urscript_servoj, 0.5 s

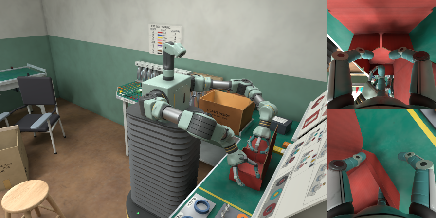R joints 100 25 -125 117 -161 85 65, 555 -138 55, 62 -10 -78, -75 -35 -56, 83, tips 0 -49 147, 43 25 146, -43 26 147. L joints 88 34 -99 86 -92 71 55, 548 90 69, -1 -44 -90, 88 42 -22, 38, tips 0 26 132, 23 -14 133, -23 -13 132. Torso joints 279. Base. Camera 650 -1070 801, -48 78 -41, 85 53 1
servoj([1.7479, 0.4378, -2.1815, 2.0403, -2.8141, 1.4879, 1.1375]) # right
rq_move(106) # right
set_thumb([0.000, -0.049, 0.147]) # right
set_index([0.043, 0.025, 0.146]) # right
set_middle([-0.043, 0.026, 0.147]) # right
servoj([1.5418, 0.5892, -1.7271, 1.5081, -1.6043, 1.2406, 0.9537]) # left
rq_move(188) # left
set_thumb([0.000, 0.026, 0.132]) # left
set_index([0.023, -0.014, 0.133]) # left
set_middle([-0.023, -0.013, 0.132]) # left
set_torso([0.279])
set_base([0.000, 0.000, 0.0000])

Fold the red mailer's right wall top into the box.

servoj([1.7484, 0.4387, -2.1810, 2.0447, -2.8168, 1.4915, 1.1388]) # right
rq_move(118) # right
set_thumb([0.000, -0.039, 0.146]) # right
set_index([0.044, 0.025, 0.147]) # right
set_middle([-0.043, 0.025, 0.147]) # right
servoj([1.5423, 0.5910, -1.7268, 1.5112, -1.6062, 1.2406, 0.9556]) # left
rq_move(173) # left
set_thumb([0.000, 0.030, 0.134]) # left
set_index([0.033, -0.013, 0.136]) # left
set_middle([-0.024, -0.013, 0.132]) # left
set_base([0.000, 0.000, -0.0001])
